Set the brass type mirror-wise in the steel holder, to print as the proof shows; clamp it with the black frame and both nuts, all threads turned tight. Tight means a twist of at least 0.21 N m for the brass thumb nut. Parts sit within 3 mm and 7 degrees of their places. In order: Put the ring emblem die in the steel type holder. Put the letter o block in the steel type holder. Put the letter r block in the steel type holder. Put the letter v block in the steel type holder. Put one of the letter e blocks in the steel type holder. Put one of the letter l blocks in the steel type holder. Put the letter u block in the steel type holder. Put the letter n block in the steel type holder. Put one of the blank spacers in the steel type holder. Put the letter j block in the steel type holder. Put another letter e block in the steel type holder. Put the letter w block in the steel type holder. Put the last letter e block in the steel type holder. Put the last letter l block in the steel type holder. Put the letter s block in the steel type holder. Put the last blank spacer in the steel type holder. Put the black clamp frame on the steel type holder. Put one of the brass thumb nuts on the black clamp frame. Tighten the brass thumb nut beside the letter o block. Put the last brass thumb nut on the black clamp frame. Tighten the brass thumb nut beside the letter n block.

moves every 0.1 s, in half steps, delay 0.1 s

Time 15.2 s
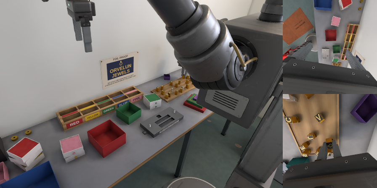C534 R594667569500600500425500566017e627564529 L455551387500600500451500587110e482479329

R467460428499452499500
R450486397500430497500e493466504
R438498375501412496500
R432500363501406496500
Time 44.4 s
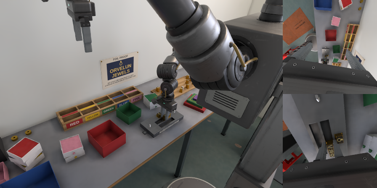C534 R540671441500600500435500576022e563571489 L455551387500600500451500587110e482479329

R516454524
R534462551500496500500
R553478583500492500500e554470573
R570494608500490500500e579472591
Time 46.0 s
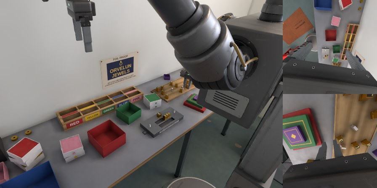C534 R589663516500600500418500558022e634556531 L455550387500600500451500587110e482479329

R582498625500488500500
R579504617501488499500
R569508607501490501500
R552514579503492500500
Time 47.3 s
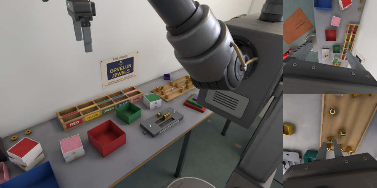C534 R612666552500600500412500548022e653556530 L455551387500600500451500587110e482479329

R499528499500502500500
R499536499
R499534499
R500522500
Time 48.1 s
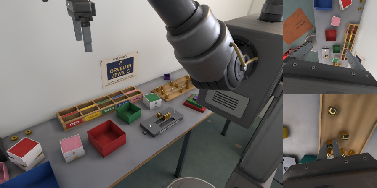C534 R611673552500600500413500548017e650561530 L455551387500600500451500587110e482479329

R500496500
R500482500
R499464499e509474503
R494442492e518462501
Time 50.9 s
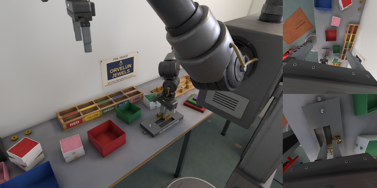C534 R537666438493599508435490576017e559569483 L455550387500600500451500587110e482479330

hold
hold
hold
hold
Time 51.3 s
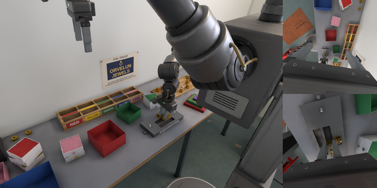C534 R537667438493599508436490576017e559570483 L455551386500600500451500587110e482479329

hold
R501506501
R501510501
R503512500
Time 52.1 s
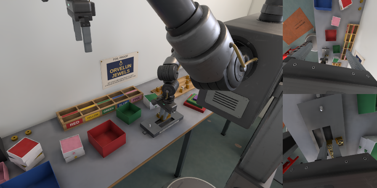C534 R537670438495600506435492576017e560572483 L455551387500600500451500587110e482479329

R501512504489500492500
R501508501
hold
hold
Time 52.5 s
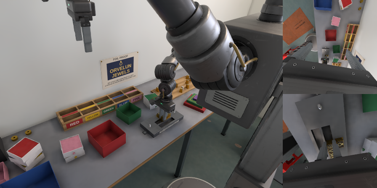C534 R537671439500600500435500576017e562574486 L455550387500600500451500587110e482479329

R501502499500500500510
R500502500500500500505
hold
hold
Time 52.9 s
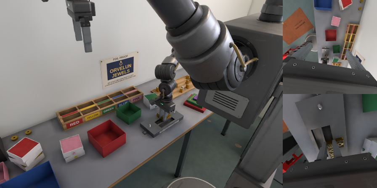C534 R537672438500600500435500576023e562574486 L455551387500600500451500587110e482479329

R501490501
R501474501
R506460511500504500500
R516454527500510500500e510464530
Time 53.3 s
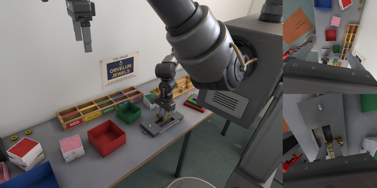C534 R538669439500600500435500576022e562573487 L455551387500600500451500587110e482479329

R529462556500522500500e532466556
R546478593500534500500e560476581
R558494621500546500500e587488600
R568500637499552499500e608490607
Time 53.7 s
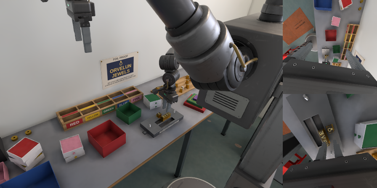C534 R544663451500600500449500586022e568567496 L455551386500600500451500587110e482479329

R571502639499554499500e618490599
R571500642500554500500e625488589
R571500639500554500500e625484575
R568500637500554500500e625482564
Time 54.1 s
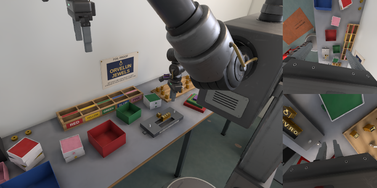C534 R557663479500600500483500598022e590565516 L455551387500600500451500587110e482479329

R569500641501554499500
R569500641500554500500
R571500642500554500500
R569500641500554500500
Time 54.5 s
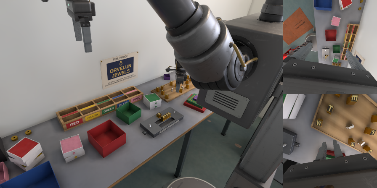C534 R571663509500600499523501597022e620562528 L455551387500600500451500587110e482479329

R569500641501554499500e589484515
R569498641501554499500e575484509
R568498639500554500500e562490505
R568500639501554501500e548498502
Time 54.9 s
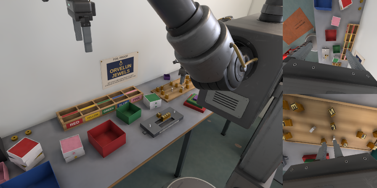C534 R583663532500600500552500585022e632560530 L455551387500600500451500587110e482479329

R571502639501554501500e533502501
R571500639501554499500
R566502632501550499500
R556508617501544499500
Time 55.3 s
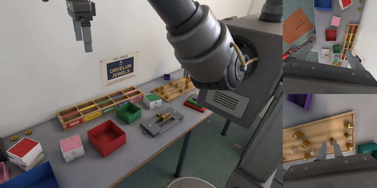C534 R596663560500600499579501561022e639560531 L455550387500600500451500587110e482479329

R543514590501534499500
R526514556503522500500
R512512525503510500500
hold
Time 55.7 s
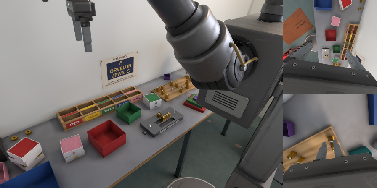C534 R604665576500600500590500543022e632565530 L455551387500600500451500587110e482479329

R500502500500500500500
hold
hold
hold
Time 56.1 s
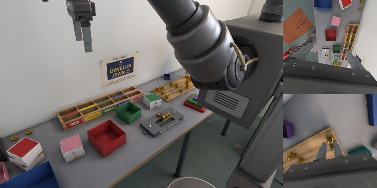C534 R604666576500600500590500543022e632566529 L455551387500600500451500587110e482479329

R500514500
R500526500500502500500
R500536500
R497532500
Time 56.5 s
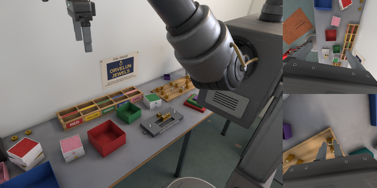C534 R604670576500600500591500542022e630569528 L455550387500600500451500587110e482479329

R500522500
R500508500500500500478
hold
hold
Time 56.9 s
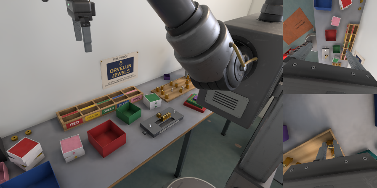C534 R604672576500600500591500542017e628571528 L455551387500600500451500587110e482479329

R500500500
R500498500
R500484500
R499468499
R496444493500498500500
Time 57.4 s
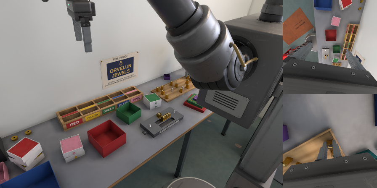C534 R604672576500600500591500542017e628571528 L455551387500600500451500587110e482479329

R491432480500492500500e541438515
R478446454501482499500
R464472423501472499500
R447492394500460497500
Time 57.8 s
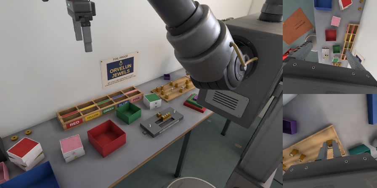C534 R601661570501600501587499549017e638560531 L455550387500600500451500587110e482479329

R438498378500454497500
R431500368500450497500
R432500363501450499500e475498500
R431500362500448500500e456498499
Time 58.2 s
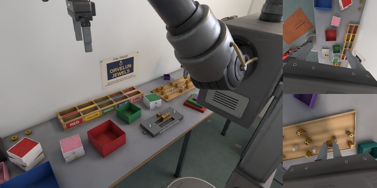C534 R591660550502600502572497570017e638559531 L455551387500600500451500587110e482479329

R434500365501450499500e441498498
R432500366501450499500e428506494
R432500366501450499500e414510488
R432498366501450499500e399512480
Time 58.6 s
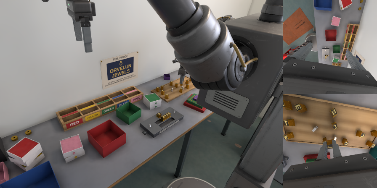C534 R577660521502600504540495591017e624559529 L455551387500600500451500587110e482479330

R434500365501450499500e389512473
R434500365501448499500e382514463
R432498366503448500500e378514453
R431498368503450500500e374514440
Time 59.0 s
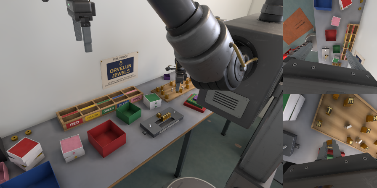C534 R564660495501600506507494600017e602562523 L455550387500600500451500587110e482479329

R431500368503450500500e375514430
R432500366501450501500e375502419
R432500366501450501500e373490404
R432498366501450501500e380488394
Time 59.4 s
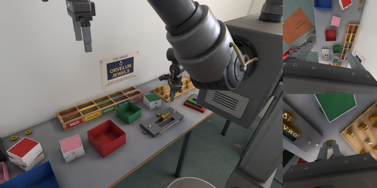C534 R553660473498600508478492597017e583563512 L455550387500600500451500587110e482479330

R432498366503450500500
R437498376501454501500
R444502389501458501500
R460512421501470501500
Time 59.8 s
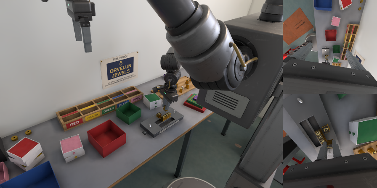C534 R538660445495600508445490583017e560563487 L455551386500600500451500587110e482479329

R475524448501482501500
R488530477500492503500
R496530493
R501520501
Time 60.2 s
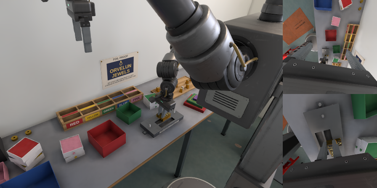C534 R534665435493599508436489576017e557567479 L455551386500600500451500587110e482479329

hold
hold
R500498500
hold
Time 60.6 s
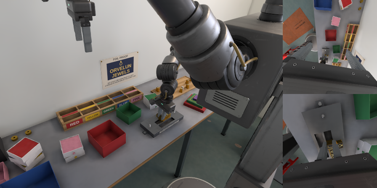C534 R534667435493599508436489576017e557568480 L455551387500600500451500587110e482479329

hold
R500502500
R500506500
R501508499
R501506499499500499500
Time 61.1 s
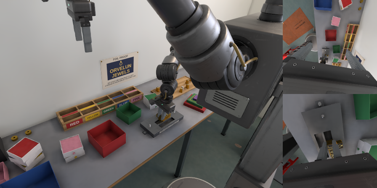C534 R534667435493599508436489576017e557569479 L455551387500600500451500587110e482479329

R503510500494500494500
R501514504490500490500
R500514506489500489500
R500512506489500492500
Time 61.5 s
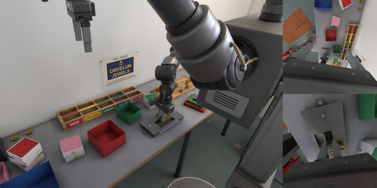C534 R534670436497600504435495576017e559571481 L455551387500600500451500587110e482479329

hold
hold
hold
R500500500500500500510
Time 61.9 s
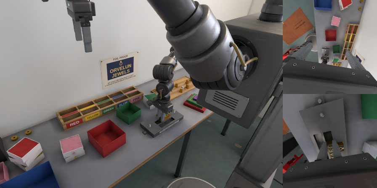C534 R534671436500600500435500576017e560572483 L455551387500600500451500587110e482479329

R501500501500500500505
hold
hold
R500498500
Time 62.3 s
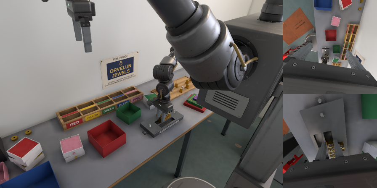C534 R534671436500600500435500576022e560572483 L455551387500600500451500587110e482479329

R500484500
R503470503
R511458520500496500500
R524458541500492500500
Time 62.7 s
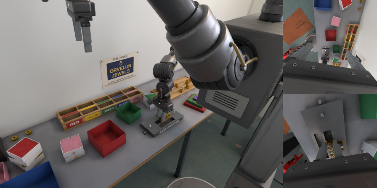C534 R535667436500600500435500576022e560569485 L455551387500600500451500587110e482479329

R544472575500488500500
R562488603500484500500
R575500624500482500500
R579500631500480500500
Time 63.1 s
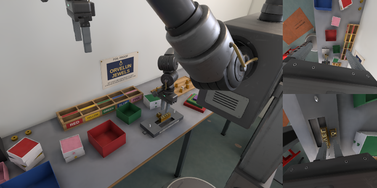C534 R543663451500600500429500570022e571564501 L455551386500600500451500587110e482479329

R580500635501480499500e608474598
R578500632501480499500e611470587
R579500631500478500500e617472575
R579500631500478500500
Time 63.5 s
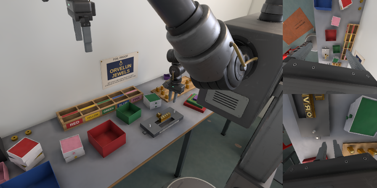C534 R558663477500600500420500560022e593559519 L455551387500600500451500587110e482479329

R579500631500480500500
R579500634500480500500
R578500632500480500500e628490536
R578500632501478499500e620492526
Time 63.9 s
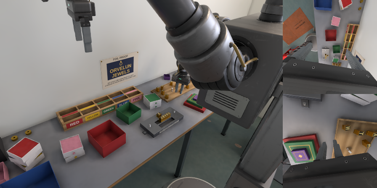C534 R573663503500600500412500548022e618555529 L455550387500600500451500587110e482479329

R579500631501478499500
R579500631500478500500e600498509
R578498632500480500500e589500503
R579500631500480500500e574496499
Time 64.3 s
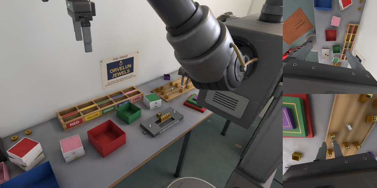C534 R586663525500600500407500537022e633555531 L455551387500600500451500587110e482479329

R579500634501478501500e551494500
R578500629503478500500
R569504618503480500500e518508498
R557510598501484499500e503518497
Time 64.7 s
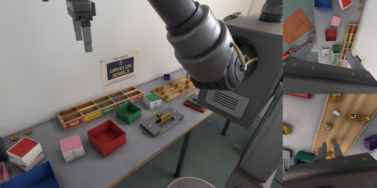C534 R603663554500600500403500522022e645554531 L455550387500600500451500587110e482479329

R540516568500490500500e496524499
R522514538500494500500
R509510514
hold
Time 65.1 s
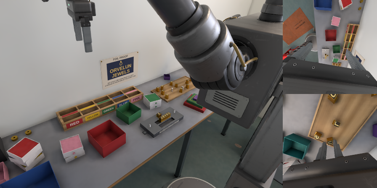C534 R610665565500600499401500516022e645558531 L455551387500600500451500587110e482479329

hold
hold
hold
hold
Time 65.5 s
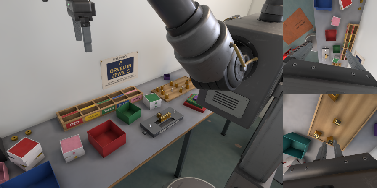C534 R610666566500600500401500516022e644558531 L455551387500600500451500587110e482479329

R499514499
R497526497
R499536496
R501534499
R500522500
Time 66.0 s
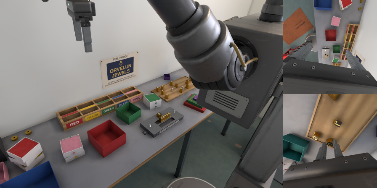C534 R610671566500600500401500516022e642562530 L455551387500600500451500587110e482479329

R500510500500500500478
hold
hold
hold
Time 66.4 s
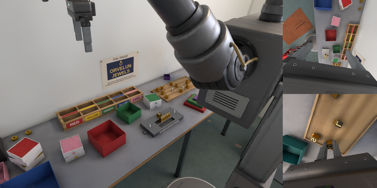C534 R610673566500600500401500516017e642563530 L455550387500600500451500587110e482479329

R500496500
R500484500
R499468499
R496444493
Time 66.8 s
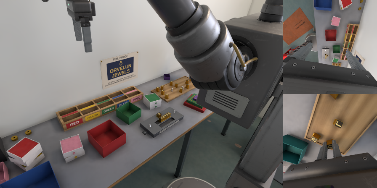C534 R610670566500600500401500516017e643561530 L455551387500600500451500587110e482479329

R490430482500502500500
R476444456501508501500
R458472428501512501500
R440492402500514503500e499490501
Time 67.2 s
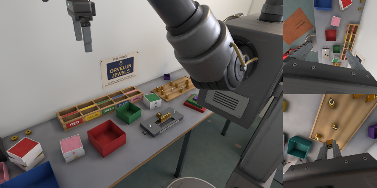C534 R606660558499600501402499520017e648555531 L455550387500600500451500587110e482479329

R430498386499516501500
R424500375499518501500
R422500371500520503500
R424500372500520503500
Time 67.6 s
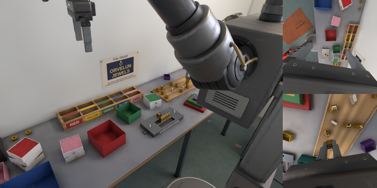C534 R594660538499600501404498530017e645555531 L455551387500600500451500587110e482479329

R421498372500520503500e428516499
R424500372500520503500e412516495
R423500373500520503500e401518490
R423500373500520503500e394524483
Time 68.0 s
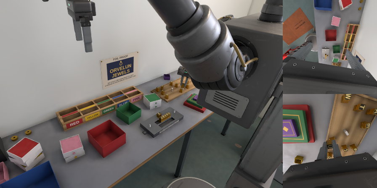C534 R577660511496600502410496543017e628559530 L455550387500600500451500587110e482479329

R422500371500520503500e381526473
R424498372500520503500e374522463
R425498373500520503500
R424500372501520501500
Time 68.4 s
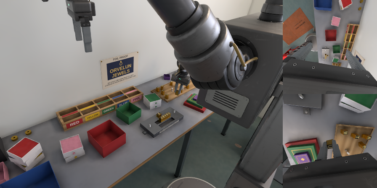C534 R563660486495600503417494555017e604564523 L455551387500600500451500587110e482479329

R423500373503520503500e362518423
R421500372503520503500e355498408
R424498375503518503500e368494401
R425498373501518501500e372484385
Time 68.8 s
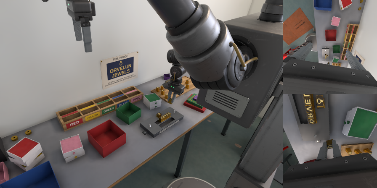C534 R548660462494600506424492565017e577565506 L455551387500600500451500587110e482479329

R428498376500520503500e390486384
R430498383500520503500e407492383
R438502397501516501500
R454512424501510501500
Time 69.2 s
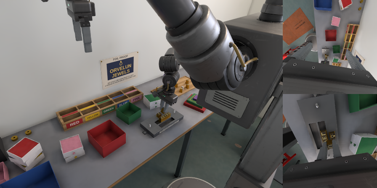C534 R536660441494600507432491573017e561564489 L455551386500600500451500587110e482479329

R473526454501506501500
R489532480
R497528494
R501518501
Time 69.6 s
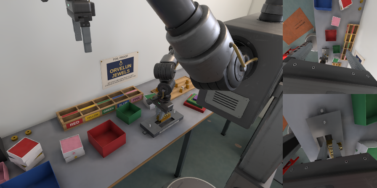C534 R531666433494599508435490575017e556569476 L455551387500600500451500587110e482479329

hold
hold
hold
hold
